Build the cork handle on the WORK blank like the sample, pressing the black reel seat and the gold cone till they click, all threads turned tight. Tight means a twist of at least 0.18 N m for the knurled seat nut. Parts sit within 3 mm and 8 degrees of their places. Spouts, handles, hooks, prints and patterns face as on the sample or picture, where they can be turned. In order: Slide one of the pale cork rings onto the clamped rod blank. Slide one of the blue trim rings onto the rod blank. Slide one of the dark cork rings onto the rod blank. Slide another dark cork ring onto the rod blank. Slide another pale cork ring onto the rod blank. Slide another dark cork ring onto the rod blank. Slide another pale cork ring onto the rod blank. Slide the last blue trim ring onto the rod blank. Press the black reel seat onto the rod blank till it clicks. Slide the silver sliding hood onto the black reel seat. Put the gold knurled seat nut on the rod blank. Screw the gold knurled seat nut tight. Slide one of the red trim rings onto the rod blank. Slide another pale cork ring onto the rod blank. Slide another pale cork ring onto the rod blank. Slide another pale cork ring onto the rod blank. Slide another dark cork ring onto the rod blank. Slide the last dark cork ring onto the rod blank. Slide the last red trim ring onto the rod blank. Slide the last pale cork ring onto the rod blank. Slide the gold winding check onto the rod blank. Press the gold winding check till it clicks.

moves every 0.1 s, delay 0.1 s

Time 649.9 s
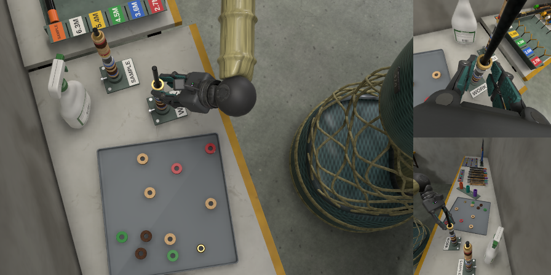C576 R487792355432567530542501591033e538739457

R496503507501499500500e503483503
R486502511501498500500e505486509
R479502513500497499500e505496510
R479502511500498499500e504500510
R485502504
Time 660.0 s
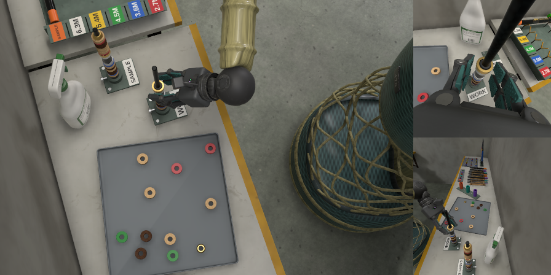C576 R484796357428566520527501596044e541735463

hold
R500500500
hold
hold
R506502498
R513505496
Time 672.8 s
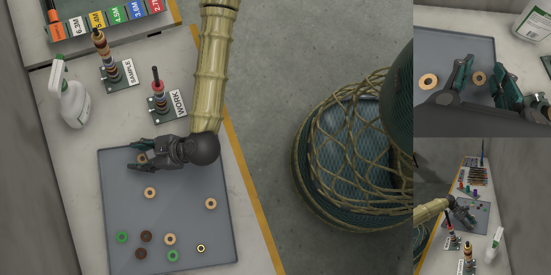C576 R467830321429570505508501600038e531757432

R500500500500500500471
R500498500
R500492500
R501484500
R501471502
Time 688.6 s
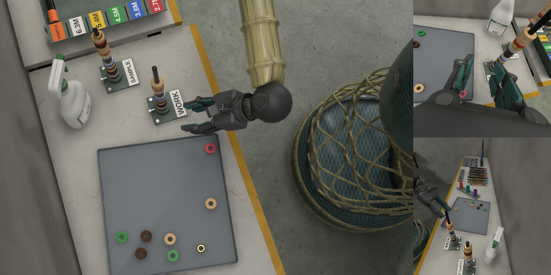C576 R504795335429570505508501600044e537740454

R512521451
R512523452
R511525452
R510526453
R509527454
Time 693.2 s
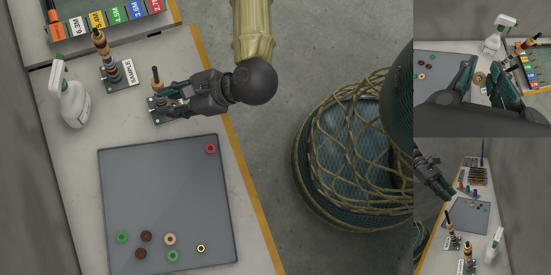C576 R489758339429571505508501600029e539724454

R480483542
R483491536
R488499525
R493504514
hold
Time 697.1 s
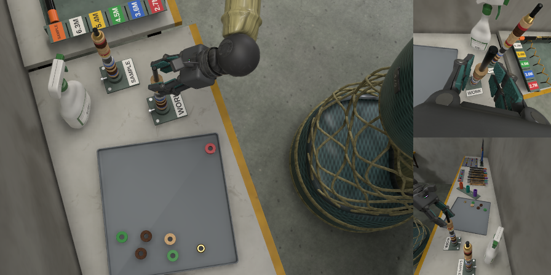C576 R487778357429570505508501600044e546737473

R524514480
R512517467500497500500
R502519457500495500500
R493520452500494500500
R487519451500493500500e483513461
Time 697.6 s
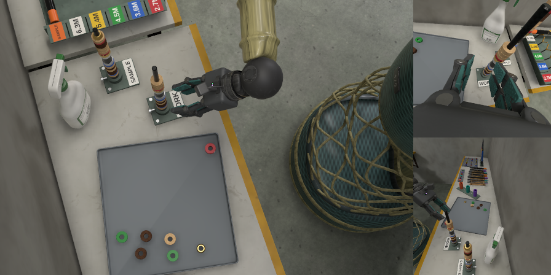C576 R497786343429570501503501600044e541741463

R484519451500492500500e485513462
R482518451500492500500
R482518451500492500500
R483520450500491500500
R482520451499491500500
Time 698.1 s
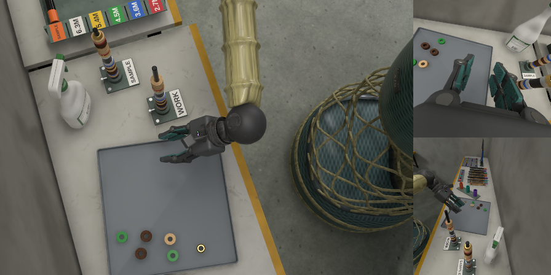C576 R489796317430571493490500600044e533746441

R482520452499491501500
R483521452499491501500e495519465
R483521452499491500500e496520464
R482523453500492500500
R482526455500493501500
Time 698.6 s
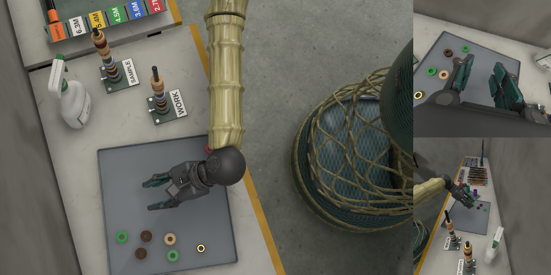C576 R480807290432571481474501597044e529754420

R482524459499494501500
R485525466499495500500
R489521477
R493516488
R496509496
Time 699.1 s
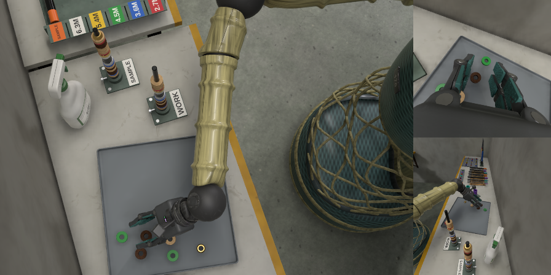C576 R472821270434571475466501594044e530762402

hold
hold
hold
R500506500
R500512500
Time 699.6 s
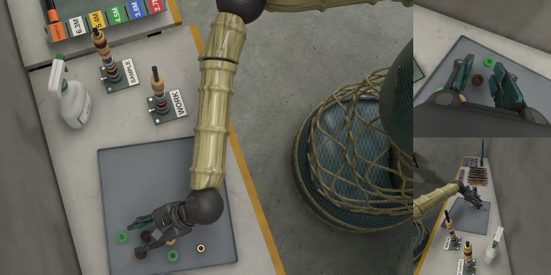C576 R471823269434571475466501594044e530763401

R500515500
R500513500
R501509500
R500504500
hold
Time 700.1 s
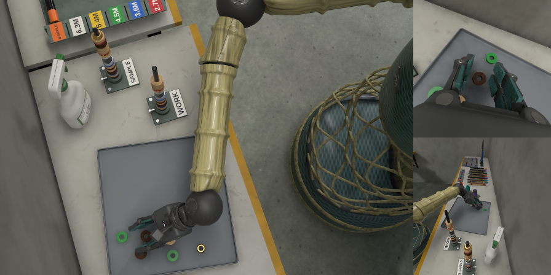C576 R471830269434571475466501594044e530767400

hold
hold
R500499500500500501460
R500499500500500501460
R500500500500500500460
R501500500500500500471
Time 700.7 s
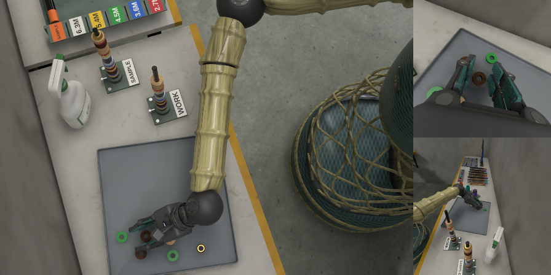C576 R471830269433570475466501594029e530767400

hold
R500500500
R500496501
R500488501
R501476505
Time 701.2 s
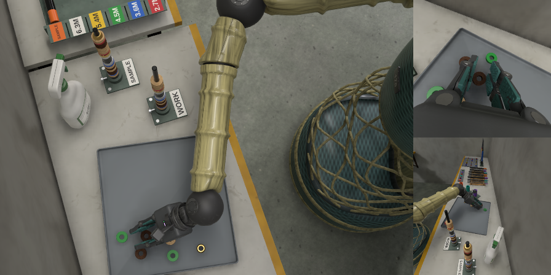C576 R471829269433570475466501594029e530767400

R501465510500501499500
R502458518500503499500
R503454524500504500500e498476524
R503454530500505500500e499476527
R503456533501506500500e500475527
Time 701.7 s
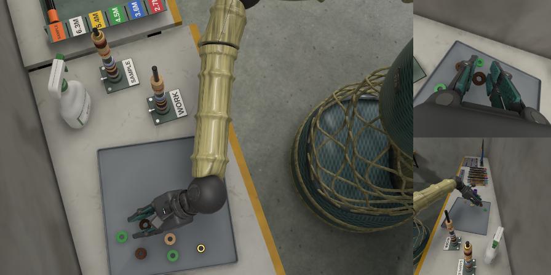C576 R472810276433570477469501595029e529756408

R504458535501506500500
R505460537500507500500
R504460540500508499500
R504462541501508499500
R504463541501508500500
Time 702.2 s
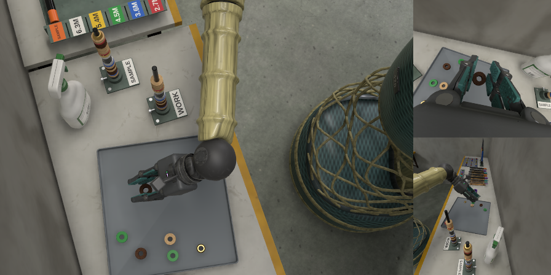C576 R474788296431570485480502598029e530743424

R504464541500508500500e507481529
R504464542500508500500e508483530
R505466544501508499500
R505466544501508500500
R505468545500508500500
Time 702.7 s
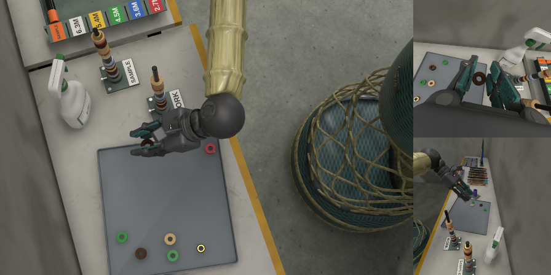C576 R476768319429570495494501600029e534732441

R505471547500507500500
R505473549501506499500e516488537
R505478549501505499500e517493537
R505486547500504500500
R504495540500503500500
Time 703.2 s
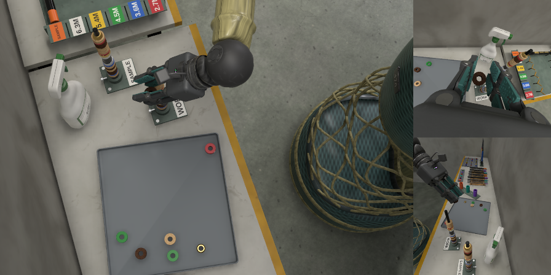C576 R479753344429570503505501600029e542724460

R503501528
R502504515
hold
R500501501
hold
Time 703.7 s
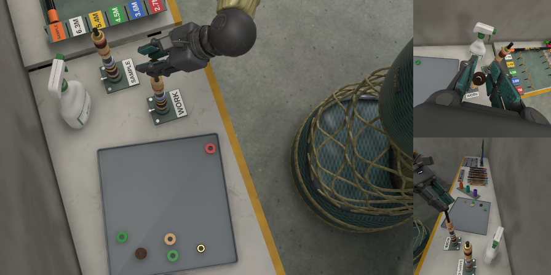C576 R480752357429570505508501600029e547724472

hold
R499503500
R499506500
R500508501
R500509500
R500513500
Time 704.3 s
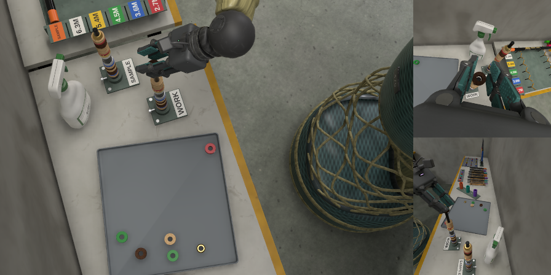C576 R480754358429570505508501600029e547725472

R498521500
R498530500e497518500
R499535500e497521501
R499530500e498517501
R499518500
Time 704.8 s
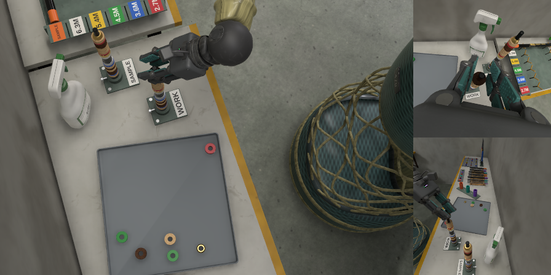C576 R480766358429570505508501600029e546732472

R499515500
R499515500
R498513500
R498510500
R497511500
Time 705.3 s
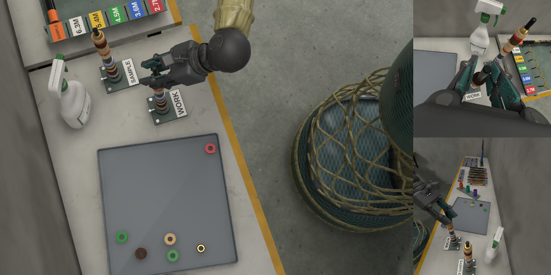C576 R480773358429570505508501600029e546736472

R496513500
hold
hold
R498507500
R500501500500500499515
R500500500
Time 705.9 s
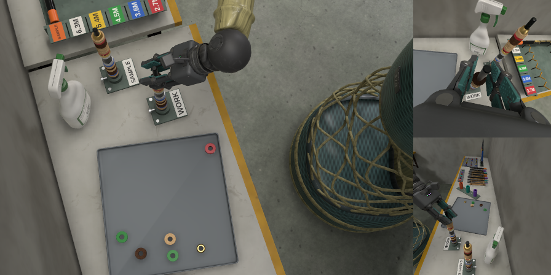C576 R480773358429570505508501600029e546736473

hold
hold
hold
hold
R508502499
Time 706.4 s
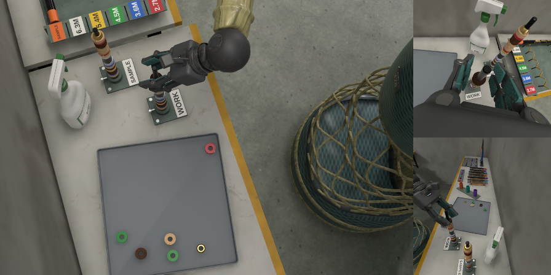C576 R480773358429571505508501600044e546735473

R517504498
R528507497
R535509495e500506501
R533512489
R524514480500499500500
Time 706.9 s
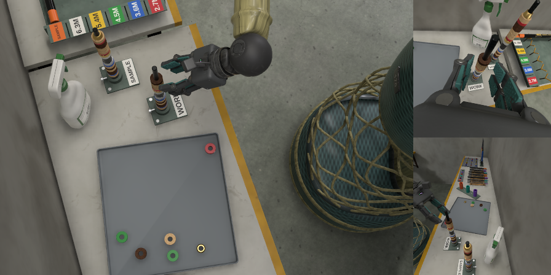C576 R493776356429570504508501600044e546737473

R512517467
R502519457501498500500
R493519452501497500500
R487518451500496500500e482513458
R484518450499496500500
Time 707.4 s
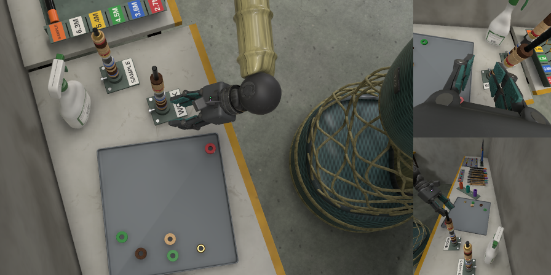C576 R495786336429570503504500600044e538740457

R483518450499496500500
R483517450500495500500
R484518450500495500500
R483518451499495500500
R482519451499495500500
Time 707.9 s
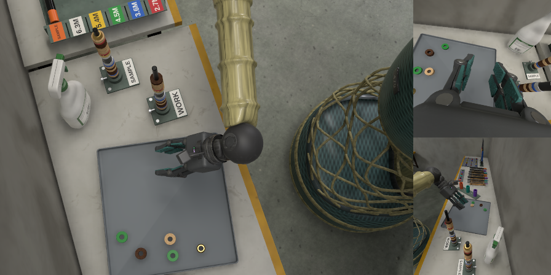C576 R487796308429571497496501600044e531746433

R482519451500495501500
R483519452500495501500e497516458
R483520452499495500500
R483522453499495500500
R483524453500495501500
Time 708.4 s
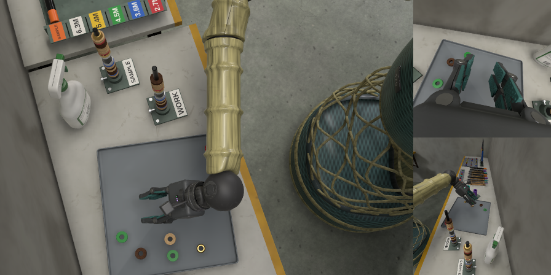C576 R478807282430571491488501599044e529753409

R482523454499496501500
R483525459499497500500
R484525466499497500500
R488522477
R493517488
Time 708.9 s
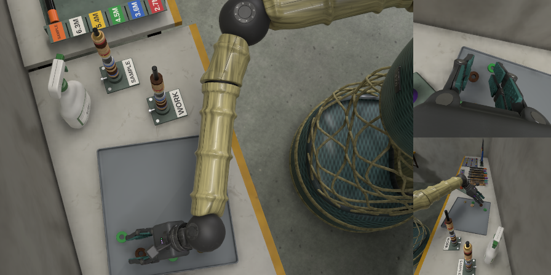C576 R469820260431571487483501598044e532761386

R496508496
hold
hold
hold
R500506500
R500513500
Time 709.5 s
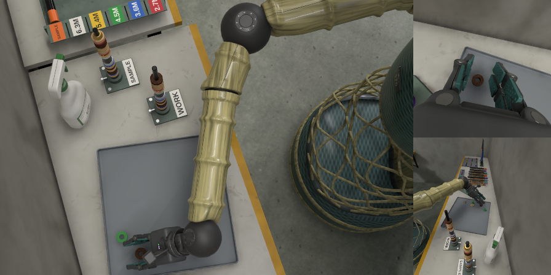C576 R468823258431571486482501598044e533764382

R500515500
R500512501
R500508501
R500504500
hold
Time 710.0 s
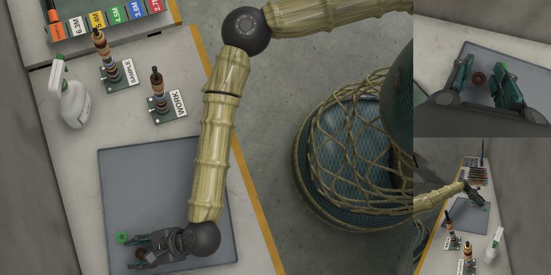C576 R468829258431571486482501598044e533767382

hold
hold
R501500500500500500460
R500500500500500500460
R500500500500500501460
R500500500500500500471
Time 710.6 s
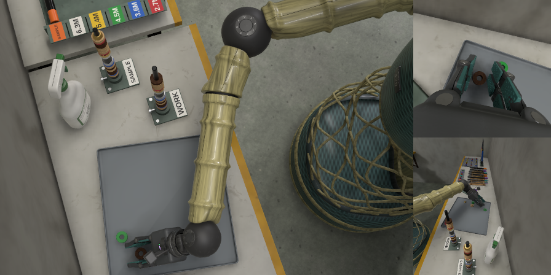C576 R468830258431571486482501598029e533767382

hold
hold
R501496500
R501488501
R500477505
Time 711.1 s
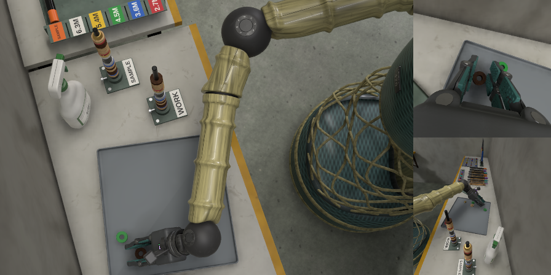C576 R468829258431571486482501598029e533767382

R501466512
R502459520500501500500
R503456526500503500500
R504457531501503500500
R505459534501503500500
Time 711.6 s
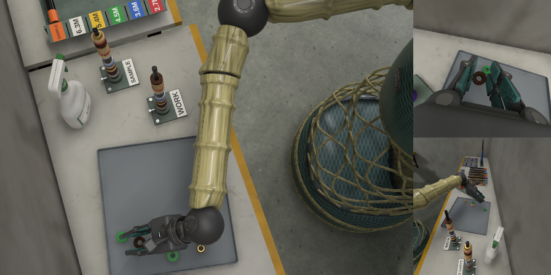C576 R469811266430570487484502599029e530757391

R505460537500504500500
R504462539500504500500
R504463541501504499500e500481536
R505465542501505499500e501484535
R505465542500505500500e503481537
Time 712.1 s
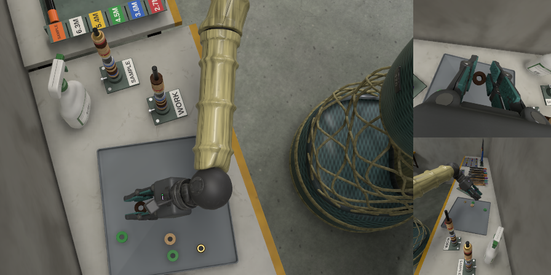C576 R471790286429570492490501599029e529744410

R506467543500505500500e504481535
R506468543501505500500
R505467544501504499500
R506469545500504499500
R506469546500505500500
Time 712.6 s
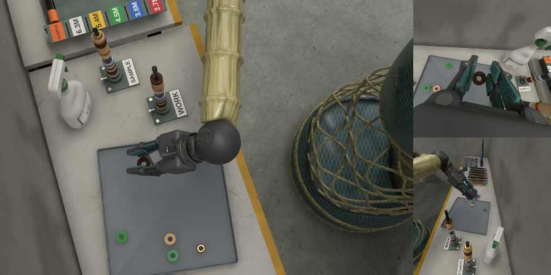C576 R474772309429570498497501600029e531734430

R505471546501505500500
R506472546501504499500e513488539
R506474547500503499500
R506477550500503500500
R506482549500503500500
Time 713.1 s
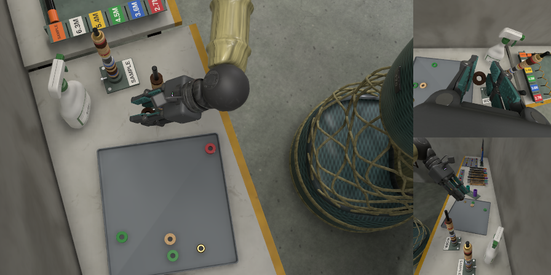C576 R477757334429571502504501600029e537727451

R506489546500503500500
R505496538e516502533
R503502527e511506523
R502504515
R500502505
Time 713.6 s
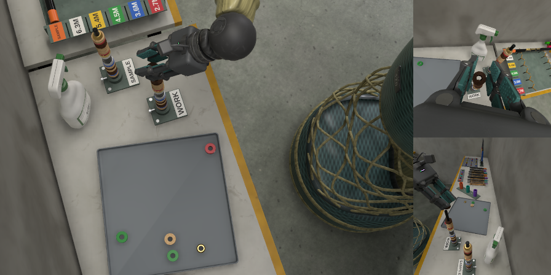C576 R480752356429570504508502600029e546726470

hold
hold
hold
R501503500
R502506500
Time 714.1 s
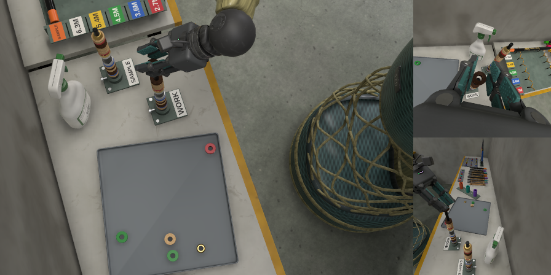C576 R480752357429570505508501600029e547726471

R501508500
R500509500
R500513500
R499519500
R499528500
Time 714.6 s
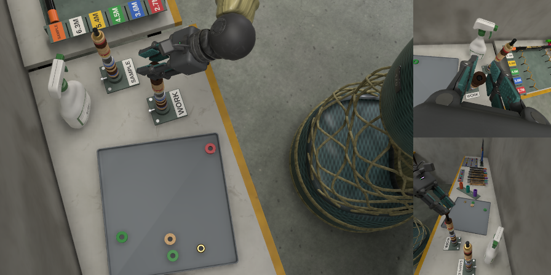C576 R480758358429570505508501600029e546728472

R499532500
R499529500e498516499
R499521500e499514501
R499514500e499508499
R498509500e499506499
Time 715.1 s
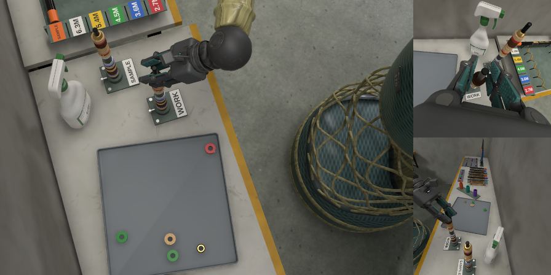C576 R480770357429570505508502600029e546735473

R498511500501500499500
R497512500
R497512500
hold
hold
R499506500
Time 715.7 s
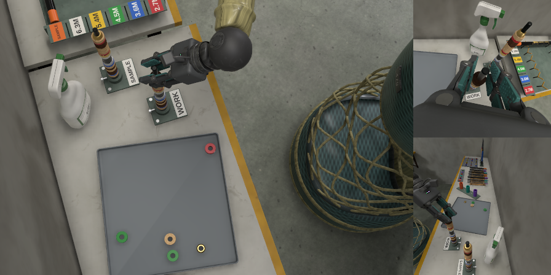C576 R480770357429570505508501600029e546736472

R500501500500500499515
R501500500
hold
hold
hold
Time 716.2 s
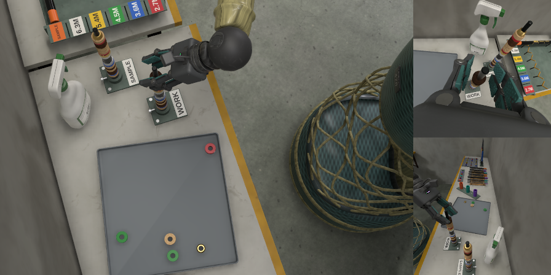C576 R480770358429571505508501600044e546736472

hold
R507503499
R517506498
R528510497
R536514495
R537522489e496511495
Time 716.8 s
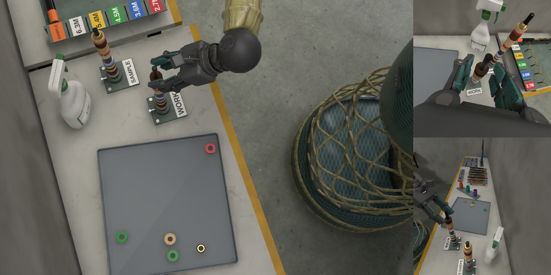C576 R487773357429570505508501600044e546736473

R533529482e491516486
R528535475e486520477
R524539471e484523470
R522541468
R520544469
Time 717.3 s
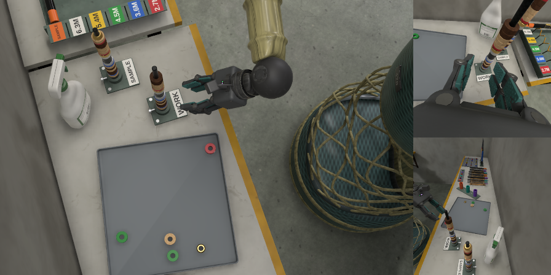C576 R504789347429570505508501600044e541745464

R516542470
R515544471
R511545476
R507542482
R502532489
